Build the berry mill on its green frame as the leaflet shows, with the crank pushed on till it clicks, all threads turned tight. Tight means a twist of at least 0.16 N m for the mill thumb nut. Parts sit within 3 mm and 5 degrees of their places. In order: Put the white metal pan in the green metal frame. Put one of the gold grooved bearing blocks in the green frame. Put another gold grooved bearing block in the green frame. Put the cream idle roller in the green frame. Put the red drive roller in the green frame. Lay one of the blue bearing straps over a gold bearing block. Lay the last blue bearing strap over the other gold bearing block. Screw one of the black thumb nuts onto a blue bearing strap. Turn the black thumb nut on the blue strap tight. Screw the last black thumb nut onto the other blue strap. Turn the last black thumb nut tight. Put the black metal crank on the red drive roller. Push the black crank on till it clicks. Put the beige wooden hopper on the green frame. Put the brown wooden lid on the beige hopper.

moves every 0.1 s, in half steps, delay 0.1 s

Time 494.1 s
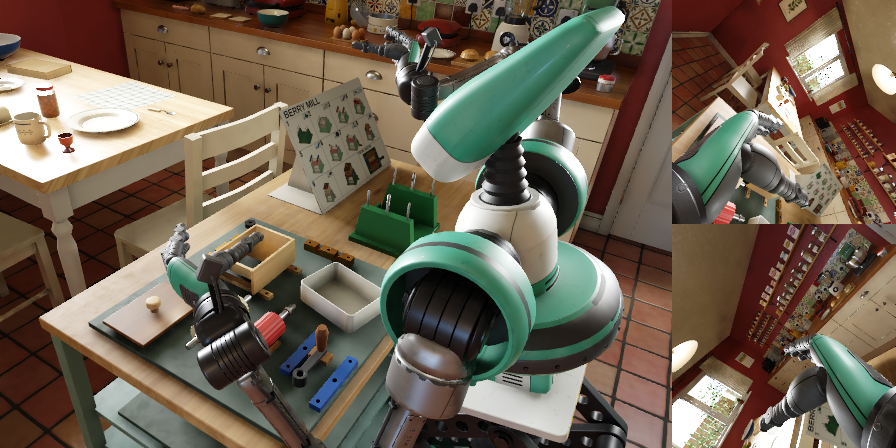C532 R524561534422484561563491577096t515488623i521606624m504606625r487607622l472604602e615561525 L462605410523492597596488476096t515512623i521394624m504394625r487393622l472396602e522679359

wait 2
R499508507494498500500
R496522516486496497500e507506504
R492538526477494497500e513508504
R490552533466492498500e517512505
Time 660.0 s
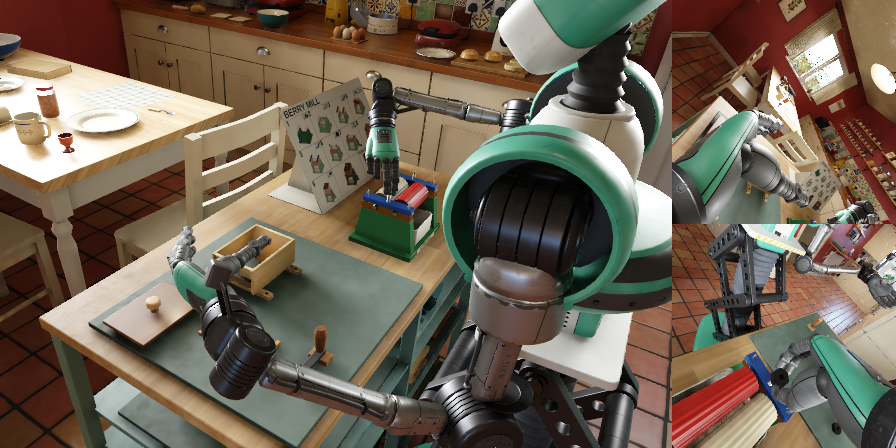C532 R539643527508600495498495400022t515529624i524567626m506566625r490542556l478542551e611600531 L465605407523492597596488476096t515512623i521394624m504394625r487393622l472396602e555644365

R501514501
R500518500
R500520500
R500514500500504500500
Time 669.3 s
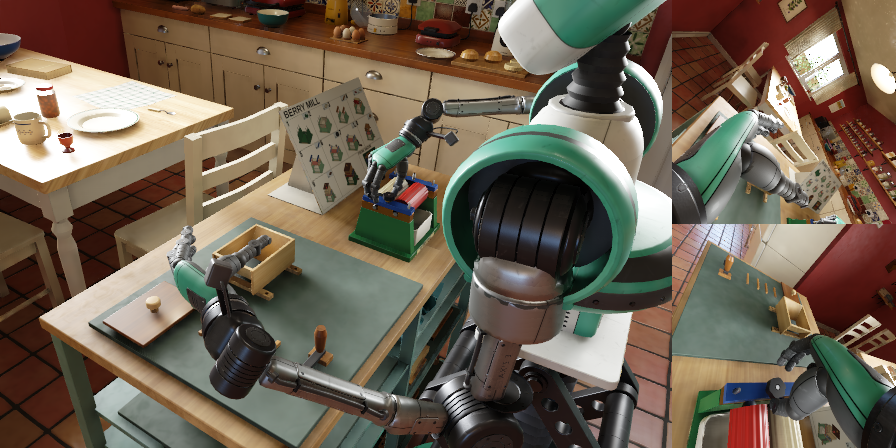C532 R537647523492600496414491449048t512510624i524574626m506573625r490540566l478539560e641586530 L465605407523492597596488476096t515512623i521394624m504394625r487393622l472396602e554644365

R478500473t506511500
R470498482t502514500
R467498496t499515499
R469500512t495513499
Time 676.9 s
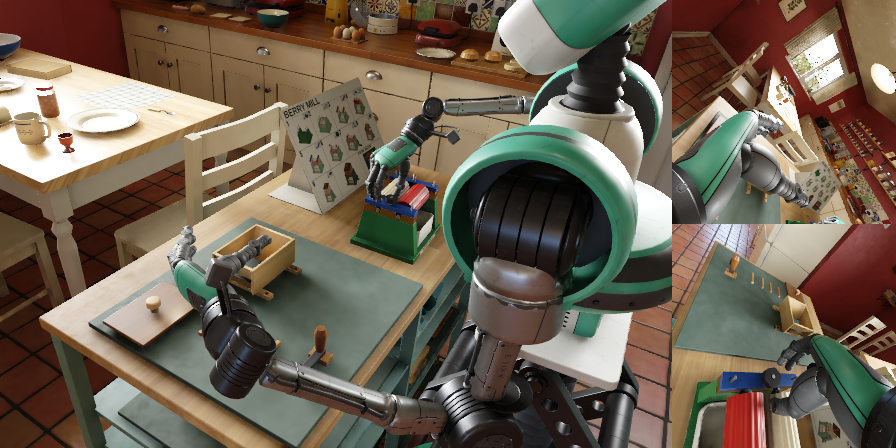C532 R539647525494600497416493447046t512514625i524574626m506575626r490540566l478539560e641586530 L465605407523492597596488476096t515512623i521394624m504394625r487393622l472396602e554644365

R507502490506504491500
R504502496504478493500t501501500
R503500497501438496500
R500500497499410499500
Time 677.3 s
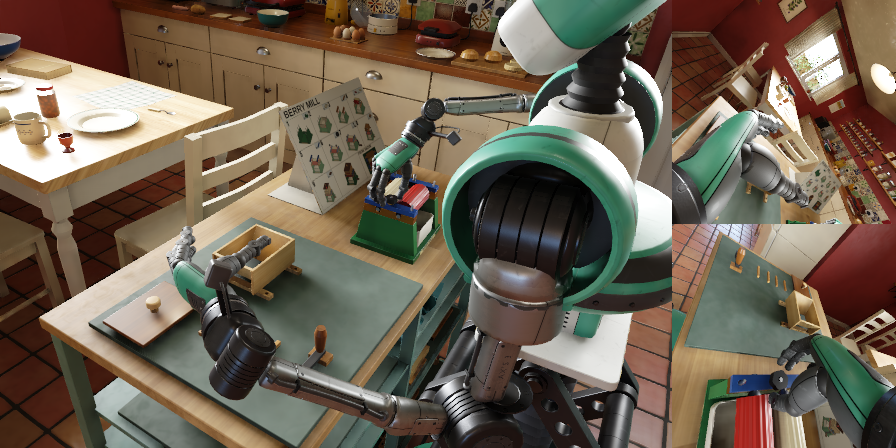C532 R540648523501600501417501444042t515518625i524574626m506575626r490540566l478539560e640587530 L465605407523492597596488476096t515512623i521394624m504394625r487393622l472396602e554644365

R499500499499400499500
R499500499499398499500
R499498499499398499500
R500498497499398499500e405516500
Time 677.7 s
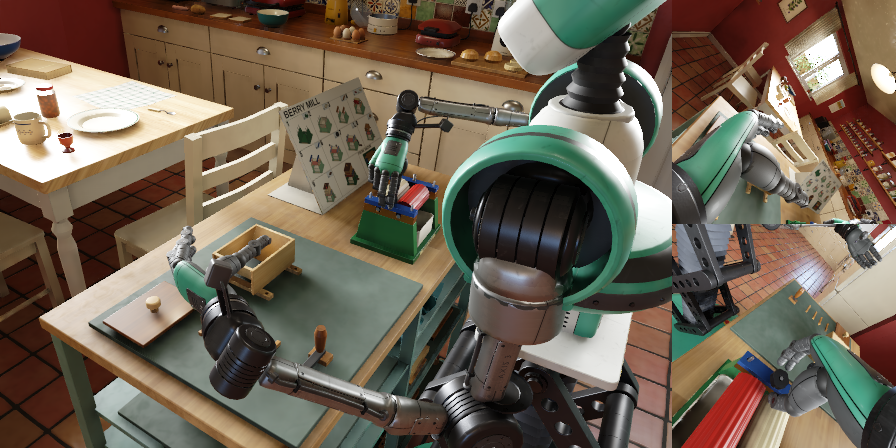C532 R541648523500600501470501405042t515518625i524575626m506575626r490540566l478539560e625601530 L465605407523492597596488476096t515512623i521394624m504394625r487393622l472396602e554644365

R499498499500398497500e414484508
R497500500500398497500t497501500e422458514
R497502500500398497500t497500500e429446515
R499500501499398499500e438440512
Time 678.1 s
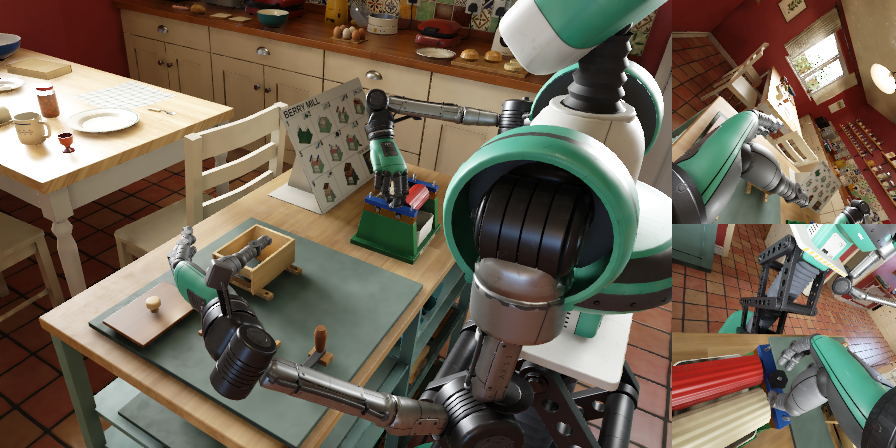C532 R541648523500600501541501409040t517520625i524575626m506575626r490540566l478539560e607599532 L465605407523492597596488476096t515512623i521394624m504394625r487393622l472396602e555644365

R500498500500400500500t500499500e448434510
R500496500501402499500e452432506
R500500500501400499500e458430503
R500500500500424497500e469444500
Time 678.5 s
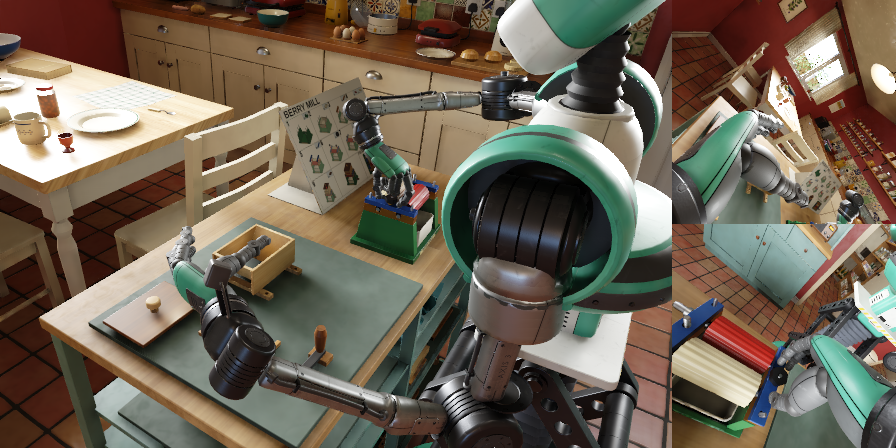C532 R540648523500600501591501459041t515519625i524575626m506575626r490540566l478539560e596586534 L465605407523492597596488476096t515512623i521394624m504394625r487393622l472396602e554644365

R501500501500464497500
hold
hold
R501500499
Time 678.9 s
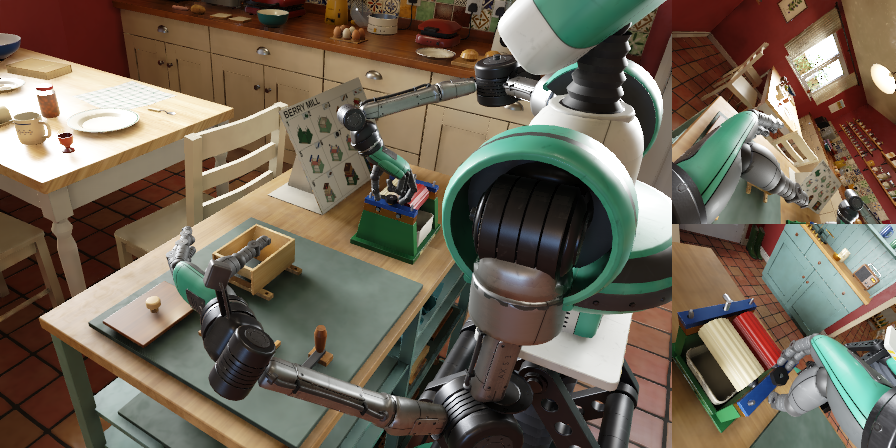C532 R540648523501600501600499493041t515519625i524574625m506575626r490540566l478539560e592578534 L465605407523492597596488476096t515512623i521394624m504394625r487393622l472396602e555644365

hold
R499500499500496500500
R500500500500478500500e494482500
R500500500500466500500e492468500
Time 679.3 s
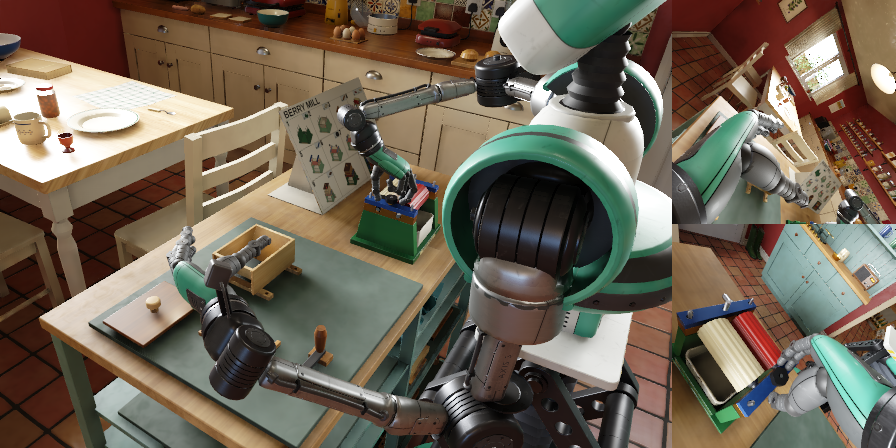C532 R540648523501600501600499495041t515519625i524574625m506575626r490540566l478539560e592577534 L465605407523492597596488476096t515512623i521394624m504394625r487393622l472396602e554644365

R500498500500474500500
hold
hold
R501500501t500502500i500499500m500499500
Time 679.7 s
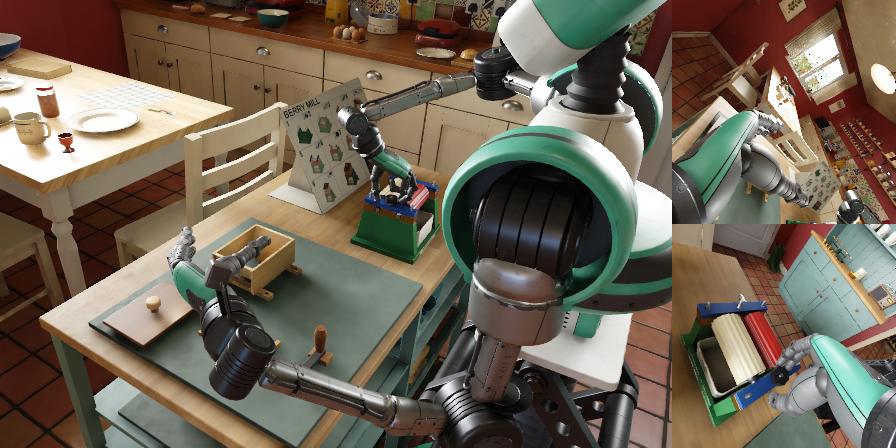C532 R540648523501600501599499510041t515519625i524574625m506575626r490540566l478539560e591574534 L465605407523492597596488476096t515512623i521394624m504394625r487393622l472396602e554644365

R506500503500502500500t500506500i500495500m500494500e504496501
R510500501e504488501
R507500501500502500500t500506500i500494500m500494500e504486501
R503500500500504500500t500506500i500495500m500494500e500488500
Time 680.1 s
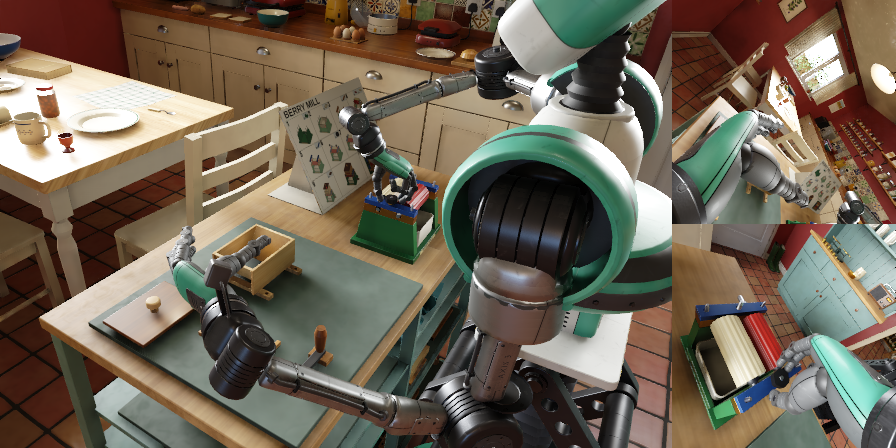C532 R541648523501600501600499509032t515523625i524570625m506571626r490540566l478539560e592573534 L465605407523492597596488476096t515512623i521394624m504394625r487393622l472396602e554644365

Rt500501500i500494500m500494500e497494500
R500500500500504500500i500494500m500494500
R500500500500508500500t500500499i500494500
R500498500499518501500t500508498i499498499m500497498
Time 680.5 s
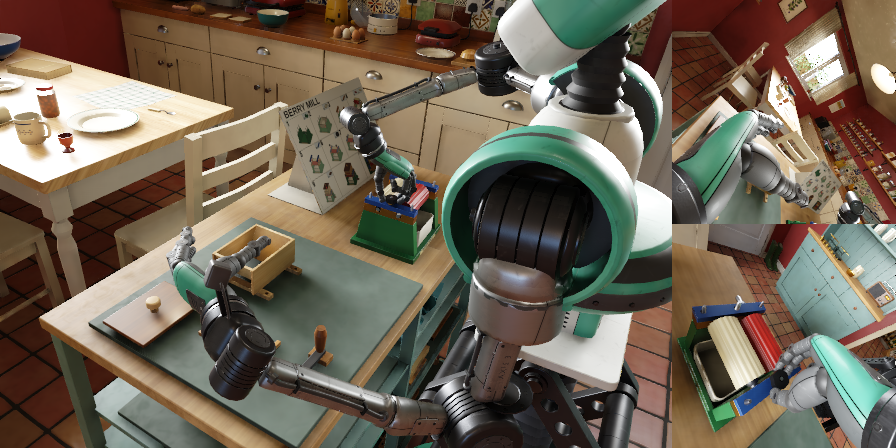C532 R542648523501600501600499507025t515524625i524564626m506564626r490540566l478539560e591572534 L465605407523492597596488476096t515512623i521394624m504394625r487393622l472396602e554644365

R500500500499548501500t501519495i498493497m500493496r500500498l501500498
R500500500500580500500t503529491i498489496m499488494r500500497
R500500500500598500500t504531489i498487495m499487494l501500497e523508505
R503500500500600503500r500500497
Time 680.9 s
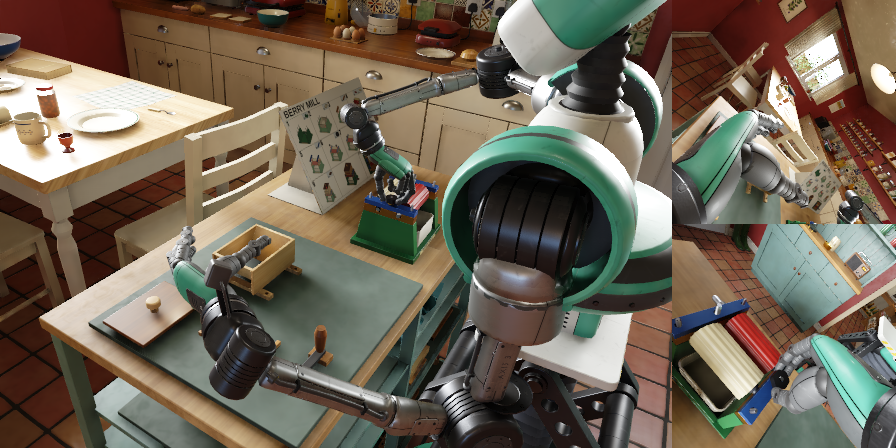C532 R542648523501600501597499474021t514527624i524563625m506563625r490540564l479539558e593574534 L465605407523492597596488476096t515512623i521394624m504394625r487393622l472396602e554644365

R503500500500600503500i497486495r500500497l501500497
R503500500500600503500t505528490m500486494
R503500500500600503500r500500497l500500498
R503500500500600503500l500500498
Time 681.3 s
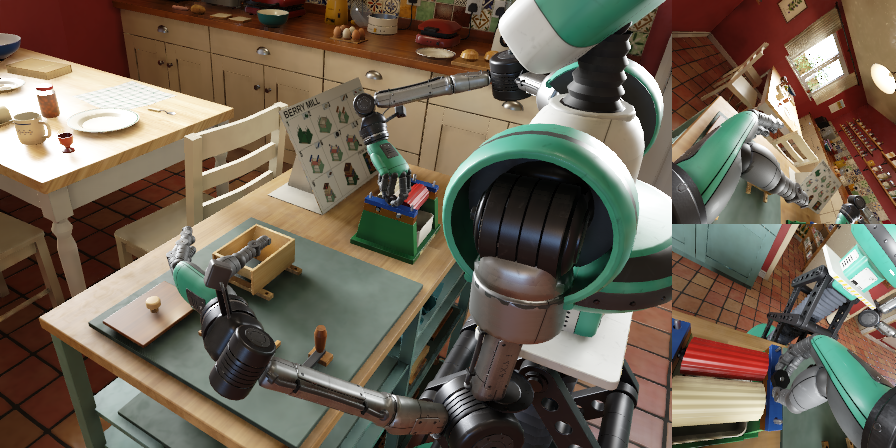C532 R541648523501600501555500417020t513527624i524563625m506563625r491540561l479539555e602575536 L465605407523492597596488476096t515512623i521394624m504394625r487393622l472396602e555644365

R501500501499602501500
R503500503499602501500r499501498l500501498
R504500501501600501500e590488493
R504500501503600503500
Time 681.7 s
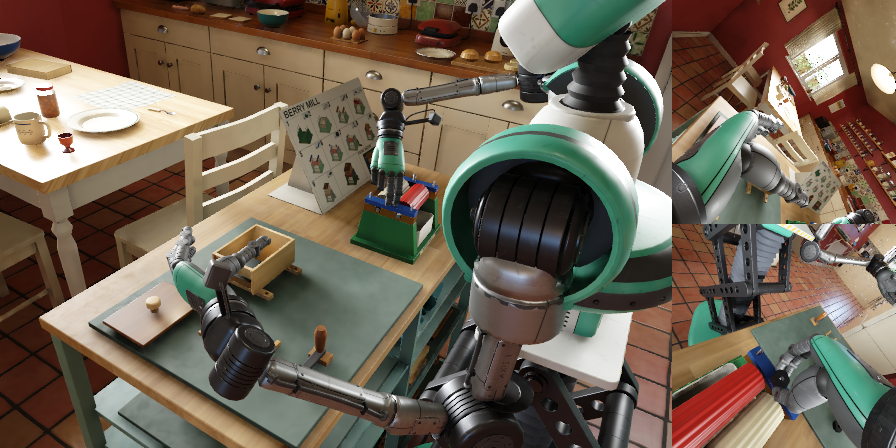C532 R541648523501600500486500401020t513528624i524563625m506563625r490540558l479540553e619576537 L465605407523492597596488476096t515512623i521394624m504394625r487393622l472396602e555644365

R504500501501600501500
R504500501500594503500t506528490r500502499l500501499
R504500501500560503500
R504500501501524501500
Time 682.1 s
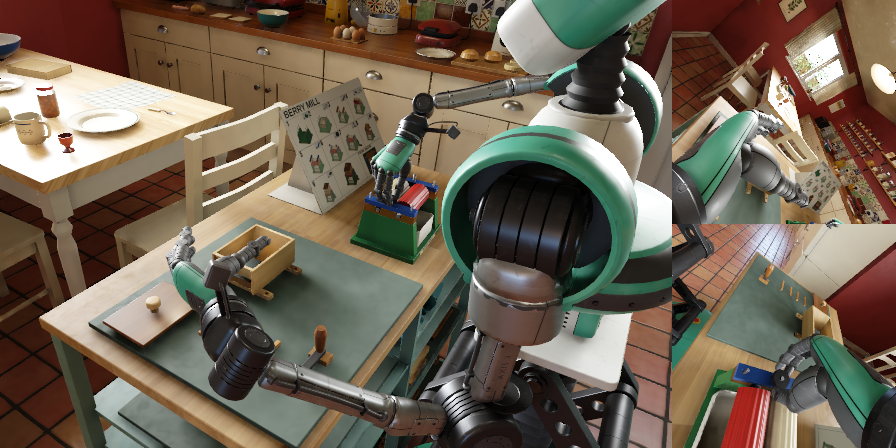C532 R541648523501600500425501434020t514528624i524563625m506564625r490541557l478541552e636574534 L465605407523492597596488476096t515512623i521394624m504394625r487393622l472396602e554644365

hold
hold
R504500501501496501500t504521493i498489496m499489495
R504500501501494501500t501507498i499496499m500496499
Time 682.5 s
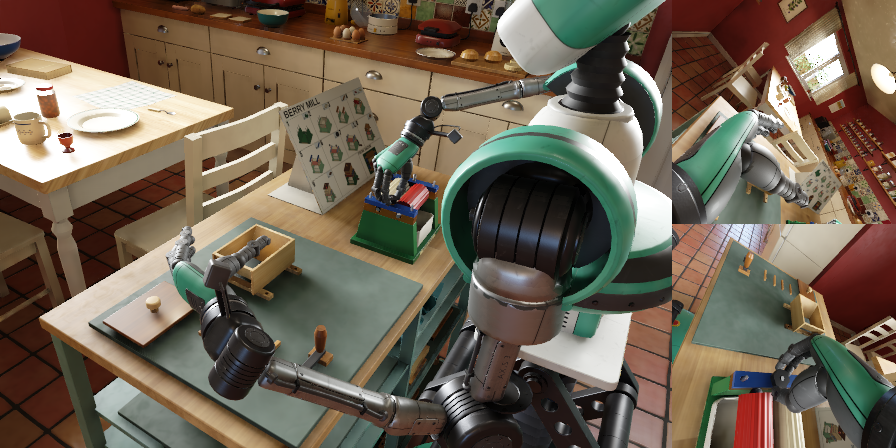C532 R541648523501600500418501442020t514528624i524564625m506564625r490542556l478541551e638574533 L465605407523492597596488476096t515512623i521394624m504394625r487393622l472396602e554644365

R504500501501492499500t500499500i500501500m500501500
R503500500501484499500t500498500
R503500500501450499500t500498500i500501500m500501500
R504502499501414499500t500498500i500501500m500501500
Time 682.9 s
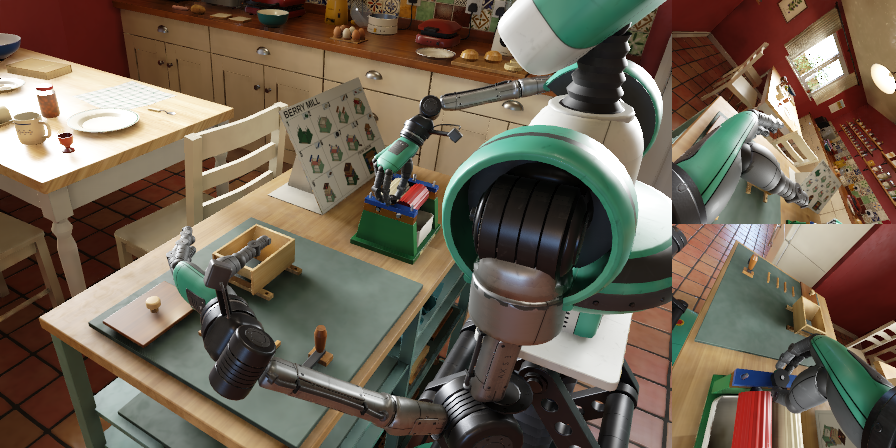C532 R541648524501600500422501438024t515527624i524566626m506566626r490542556l478541551e637574533 L465605407523492597596488476096t515512623i521394624m504394625r487393622l472396602e554644365

R501502499500394497500t500495500i500504499m500505499r500499501l500499501e411504519
R501500499499392499500t500492500i500509499m501509499r500497503l500499504
R499496499500392500500t500494500i500507500m501509499r500499506l500499503
R499500499500392497500m500504500r500499505l501499506e405502502
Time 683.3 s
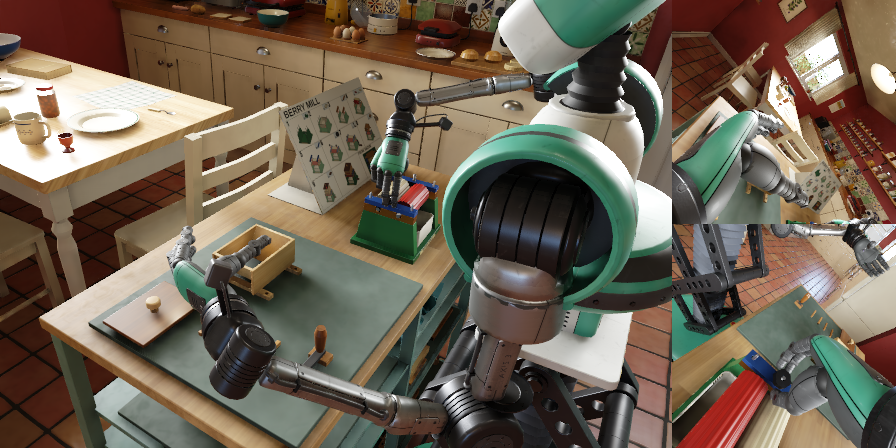C532 R542648524501600501478501403034t514522624i524571625m506571625r490541558l478540553e622575537 L465605407523492597596488476096t515512623i521394624m504394625r487393622l472396602e555644365

R499498499500392497500
R497500500501392499500r500500502l501499504
R497500500501392499500m500499500r500500502e426496490
R499502501501392499500r500500502
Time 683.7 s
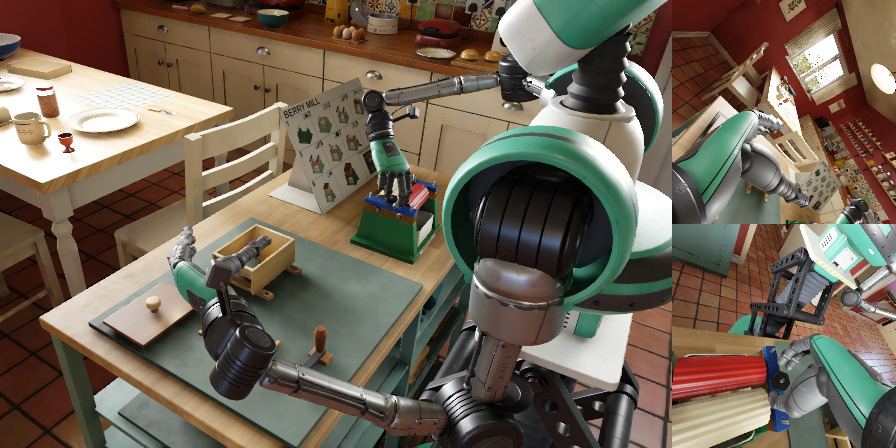C532 R542648523500600500552500415041t515520624i524575625m506576625r490540563l479539558e604576537 L465605407523492597596488476096t515512623i521394624m504394625r487393622l472396602e554644365

R499498501501392499500r500500502
R500500500501392499500r500500502e462488491
R500498500501392499500
R500500500501400499500
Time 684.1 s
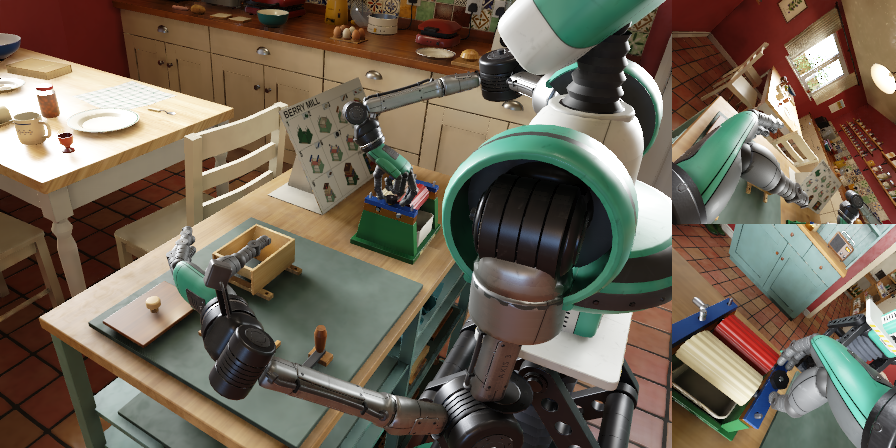C532 R542648523500600500597500476041t515519624i524575625m506575625r490540565l479539559e594575535 L465605407523492597596488476096t515512623i521394624m504394625r487393622l472396602e555644365

R500502503501436499500
R499502501503474500500
hold
hold
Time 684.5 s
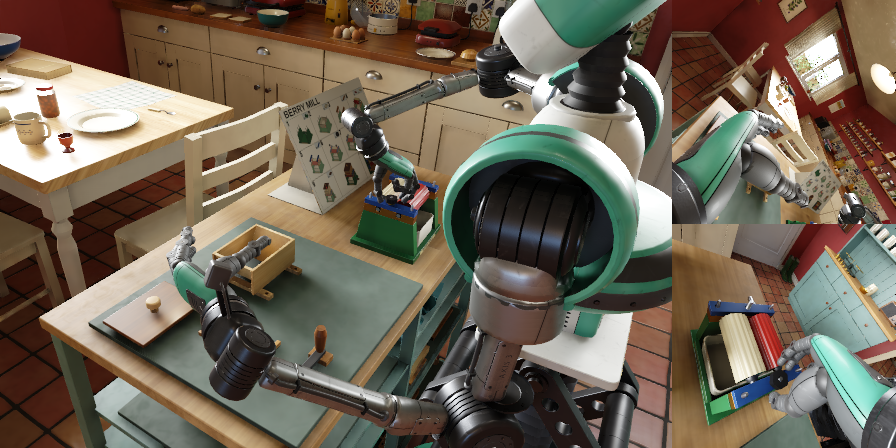C532 R542648523501600501597499524040t515519624i524574625m506575625r490540566l479539559e592573534 L465605407523492597596488476096t515512623i521394624m504394625r487393622l472396602e555644365

Ri500502500
Rt500503500i500498500m500498500
Rt500505500i500495500m500495500e497490500
R501502501499502501500
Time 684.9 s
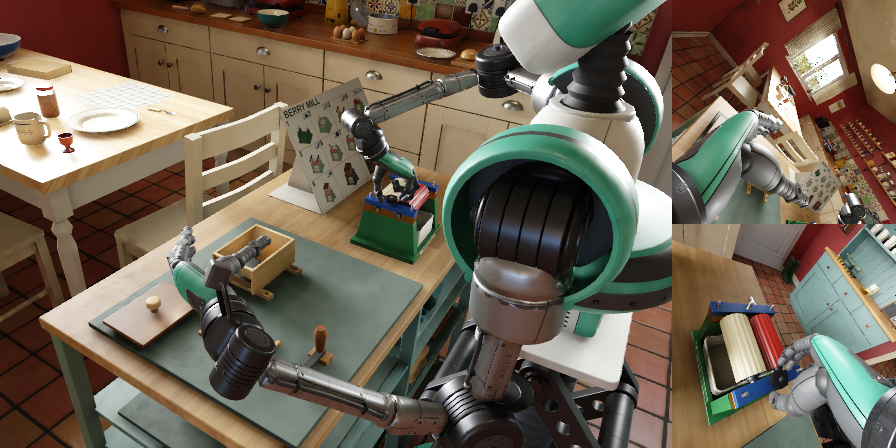C532 R542648524501600501597499523037t515521624i524572625m506573625r490540566l479539559e592572534 L465605407523492597596488476096t515512623i521394624m504394625r487393622l472396602e555644365

Rt500504500i500495500m500495500e500486500
R501500499500504500500t500504500i500496500m500495500
R501500499500504500500i500496500m500495500
R500500500500506500500t500499500i500495500m500495500
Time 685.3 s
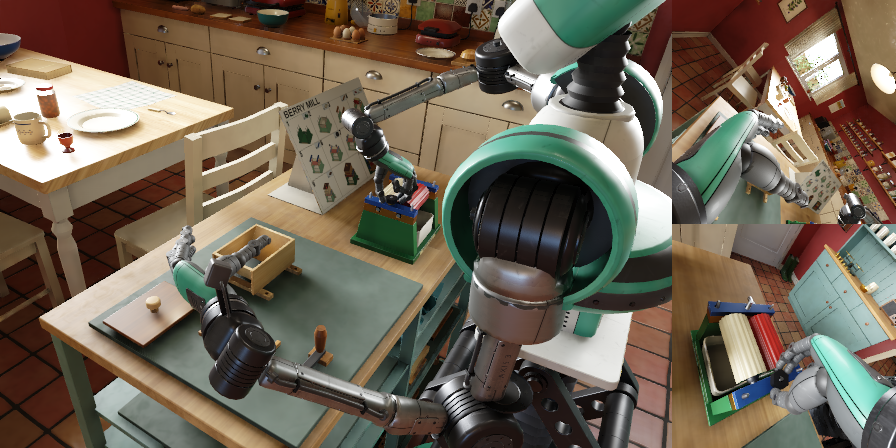C532 R542648523501600501598499522028t515524624i524567625m506567625r490540566l479539559e591570534 L465605407523492597596488476096t515512623i521394624m504394625r487393622l472396602e554644365

R500498500500508500500i500495500m500495500
R500498500500518500500i499500500m500495500
R500500500499548501500i500501500m500498500e504502501
R500500500499580501500t501511498i499494498m500496498r500501499l500500499
